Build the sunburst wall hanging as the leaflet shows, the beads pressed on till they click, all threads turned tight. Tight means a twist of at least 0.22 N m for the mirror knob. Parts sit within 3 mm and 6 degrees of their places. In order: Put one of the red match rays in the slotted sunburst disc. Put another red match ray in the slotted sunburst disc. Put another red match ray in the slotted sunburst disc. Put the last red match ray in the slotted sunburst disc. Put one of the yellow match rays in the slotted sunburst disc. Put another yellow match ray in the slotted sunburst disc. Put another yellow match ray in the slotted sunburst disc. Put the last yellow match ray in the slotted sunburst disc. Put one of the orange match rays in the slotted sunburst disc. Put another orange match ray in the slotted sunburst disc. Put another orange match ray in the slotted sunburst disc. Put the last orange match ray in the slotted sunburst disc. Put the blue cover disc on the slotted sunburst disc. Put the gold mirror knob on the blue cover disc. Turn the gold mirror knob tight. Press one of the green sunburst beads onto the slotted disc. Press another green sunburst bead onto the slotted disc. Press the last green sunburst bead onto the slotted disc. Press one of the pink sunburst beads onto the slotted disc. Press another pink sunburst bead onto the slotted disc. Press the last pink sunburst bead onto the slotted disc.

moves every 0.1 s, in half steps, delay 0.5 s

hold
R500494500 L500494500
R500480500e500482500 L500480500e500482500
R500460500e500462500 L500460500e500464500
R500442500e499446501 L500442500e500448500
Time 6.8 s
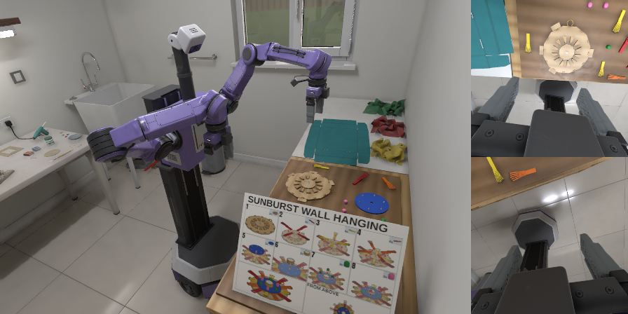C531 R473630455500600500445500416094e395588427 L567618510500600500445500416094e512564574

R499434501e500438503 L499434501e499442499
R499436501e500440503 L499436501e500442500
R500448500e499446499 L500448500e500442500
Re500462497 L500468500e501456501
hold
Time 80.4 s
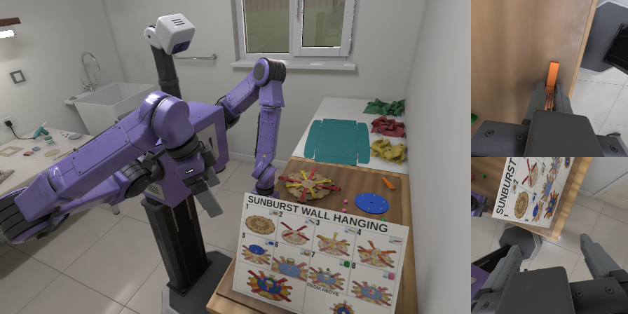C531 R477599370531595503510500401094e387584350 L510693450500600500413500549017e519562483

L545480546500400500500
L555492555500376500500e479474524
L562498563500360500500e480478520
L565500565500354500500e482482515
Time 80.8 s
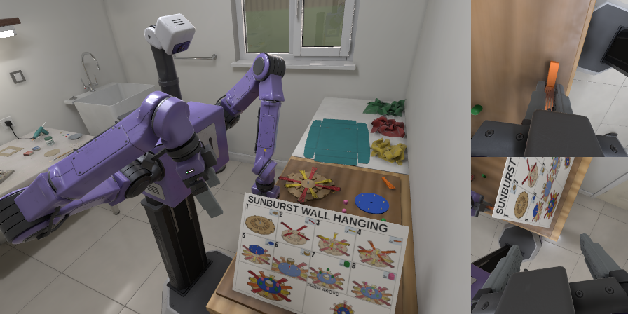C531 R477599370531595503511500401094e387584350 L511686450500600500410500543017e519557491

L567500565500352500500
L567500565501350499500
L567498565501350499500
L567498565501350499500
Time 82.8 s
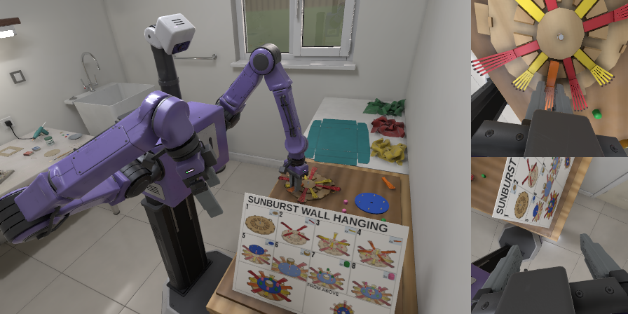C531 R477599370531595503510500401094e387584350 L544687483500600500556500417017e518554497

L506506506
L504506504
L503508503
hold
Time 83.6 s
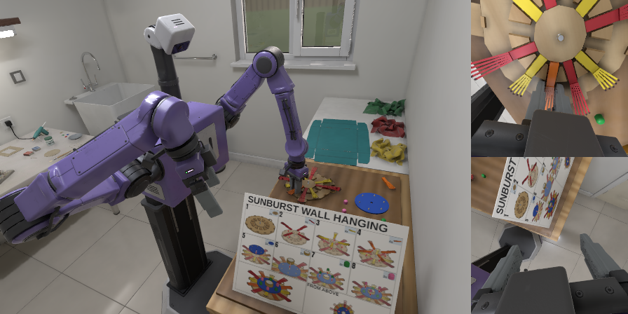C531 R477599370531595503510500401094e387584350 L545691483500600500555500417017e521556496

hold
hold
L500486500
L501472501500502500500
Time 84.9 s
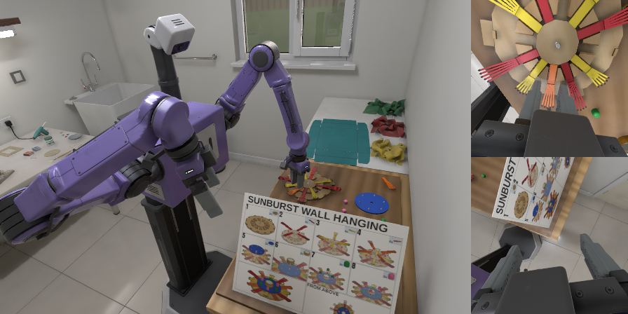C531 R477599370531595503511500401094e387584350 L549683488501600498549498413028e518552504

hold
hold
L501500501500502500500
hold
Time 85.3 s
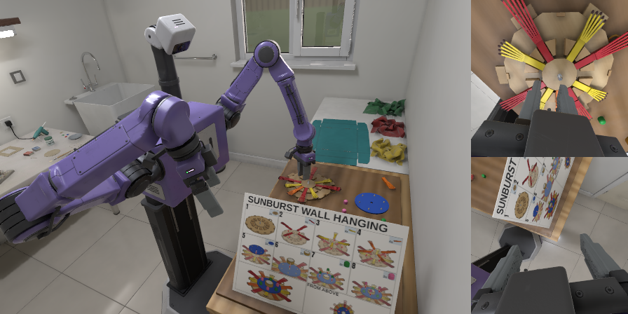C531 R477598370531595503511500401094e387584350 L557683499501600495536495407028e522553518

hold
hold
hold
B500500494
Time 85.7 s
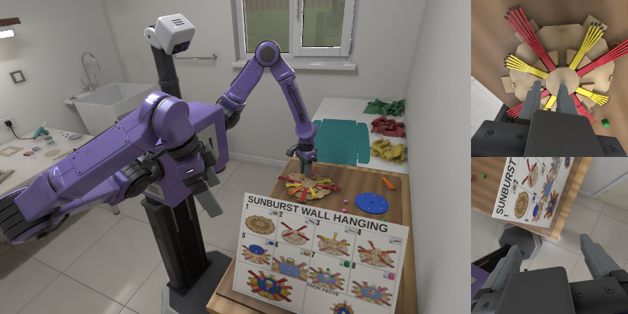C531 R477599370531595503510500401094e387584350 L559683501501600496533495406028e522553519

B500500482
B500500467
R497500497 B500500454
L499498496 B500500443
R496500499 B500500434
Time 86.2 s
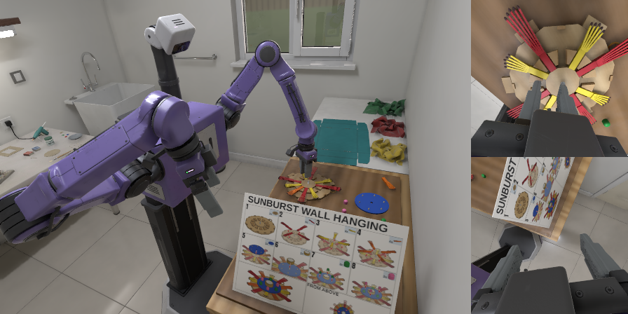C531 R477599370531595503510500401094e387584350 L559683501501600495533495406028e523553519

B500500427
R497500500 L499500499 B500500422
B500500420
B500500420
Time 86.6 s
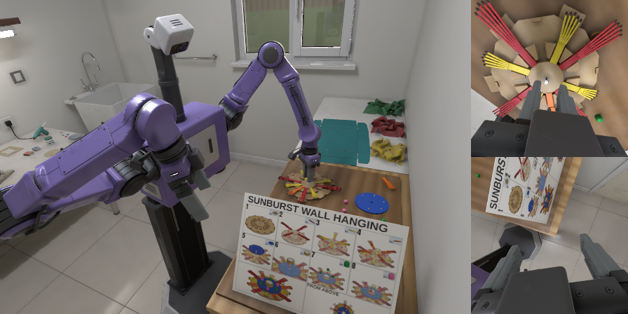C531 R469599366531595501503500400094e377584354 L560683490501600495525495403028e526553512

B500500423
B500500428
B500500435
L501500501 B500500444
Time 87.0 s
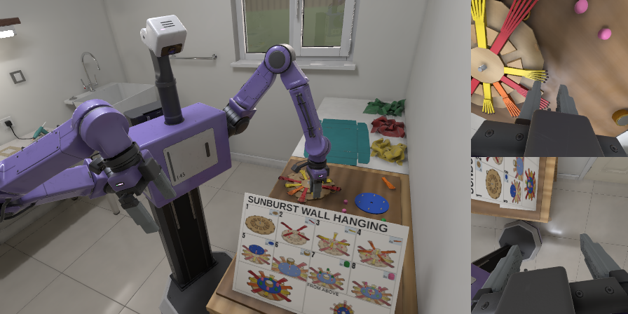C531 R442599360530595494479500402094e347584371 L560683459500600495502495400028e532553485

B500500456
L501500501 B500500469
R504500501 L503500503 B500500482
hold
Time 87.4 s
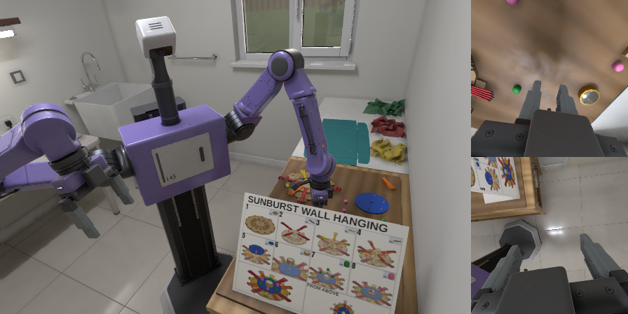C531 R416599359528595487459500409094e327584390 L553683431499600496481495402028e531553463

L503500503
R503498500
hold
hold
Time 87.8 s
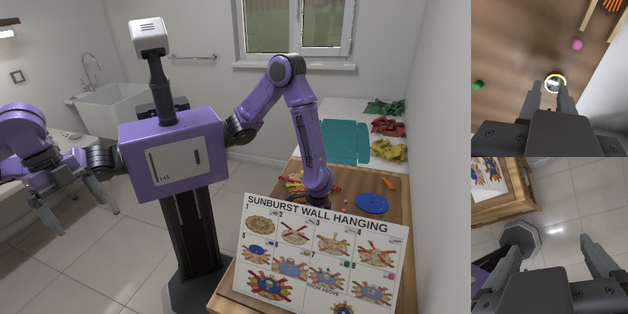C531 R403599362527595484448500414094e319584401 L547683416498600496469495405028e529553453

hold
R500500500
hold
hold
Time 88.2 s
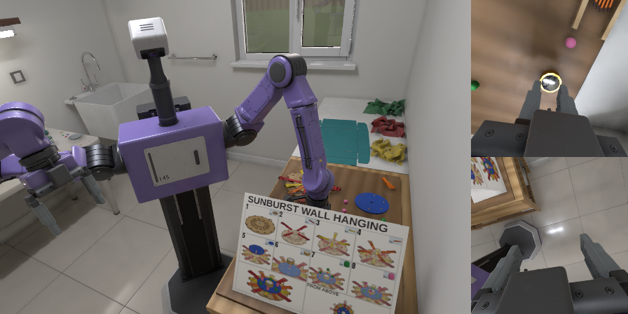C531 R403599362526595484448500415094e319584401 L547683416498600496469495405028e529553453

L507500493
L514500486500502500500
L531500469500504500500
L547500454497508500500
L567502434497510500500
L580502421497512500500
L581510420497512500500
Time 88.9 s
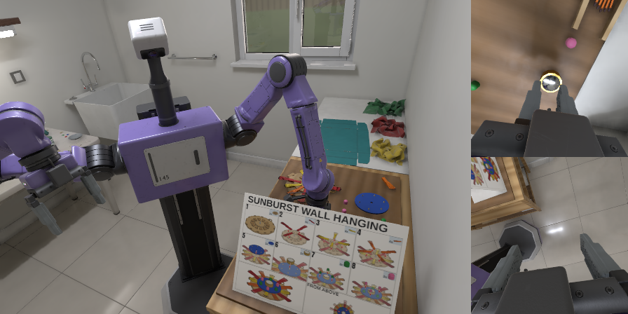C531 R403598362526595484448500415094e319584401 L547683416498600496469495405028e530553453

L573516428497510500500
L554520447
L537518463497504500500
L521512482
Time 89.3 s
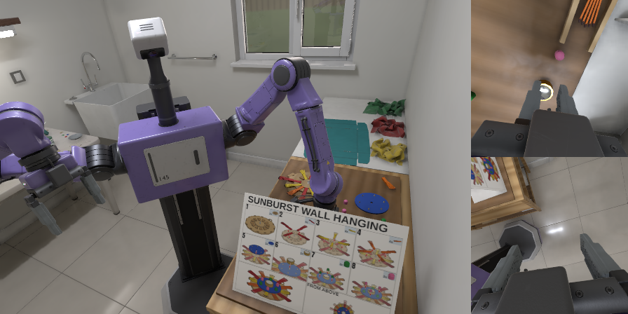C531 R403598362527595484448500415094e319584401 L555683409498600495465494406028e535558451

L510506490
hold
hold
hold
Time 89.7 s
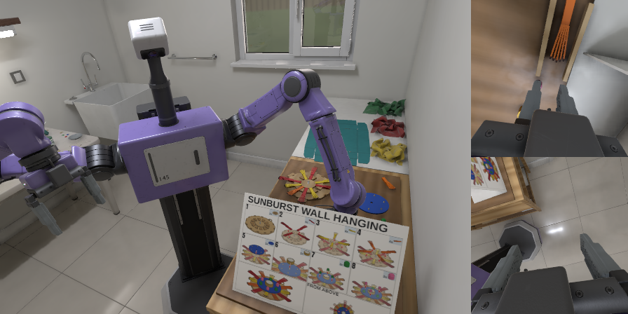C531 R403598362526595484448500415094e319584401 L565685398497600494460494408028e540566447

L500506503500502500472
L499510504
L499518504
L500524503
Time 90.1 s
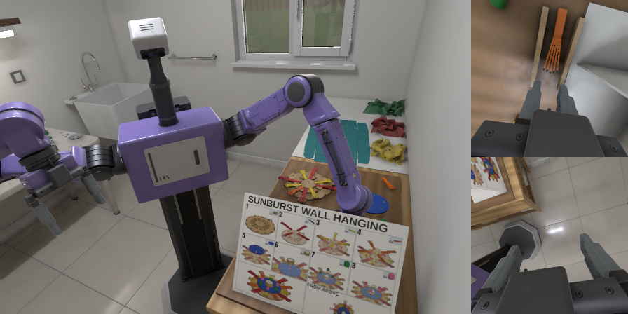C531 R403598362526595484448500415094e319584401 L567686396497600493460493409028e541567446

L500528500
L500528500
L500522500
L501516499
L504508499
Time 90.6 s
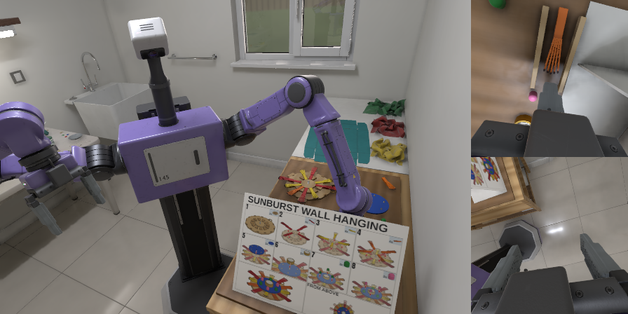C531 R403598362526595484448500415094e319584401 L567688396497600494459493409000e542569446

L509504497
L517502492
L526500489
L537500483
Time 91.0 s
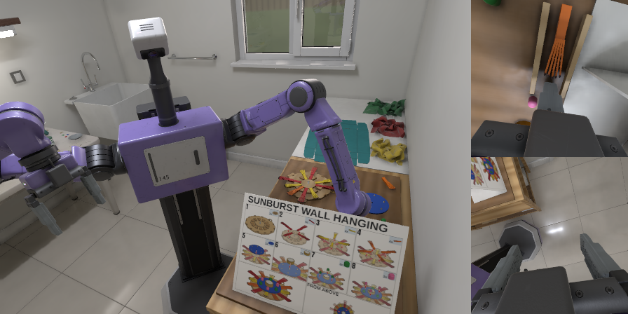C531 R403598362526595484448500415094e319584401 L567692396497600494459493409000e542571444

L545500480
L550500479
L551500478
L545500480
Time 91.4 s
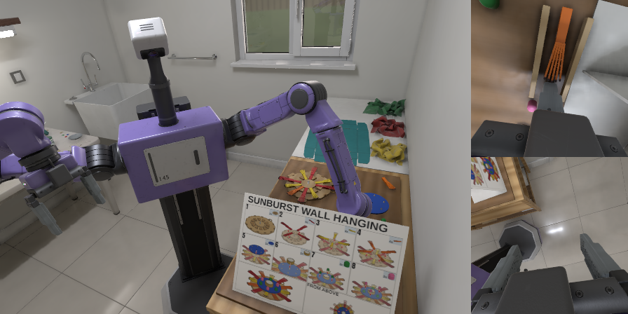C531 R403598362526595484448500415094e319584401 L568693396497600494459493409000e543572444

L541500482
L531500486
L521498490
L510492496
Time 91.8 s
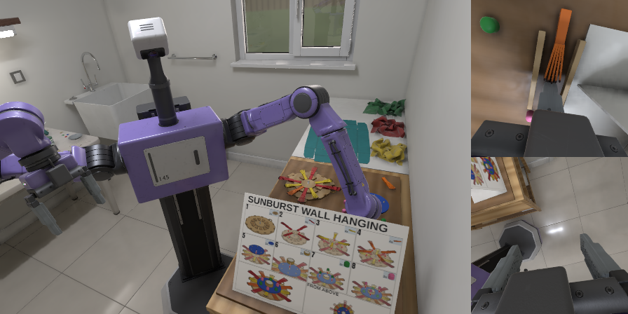C531 R403598362526595484448500415094e319584401 L575693393497600494459493409000e546577443

L504486499
L509476497
L516470493500500500528e504496510
L534470486
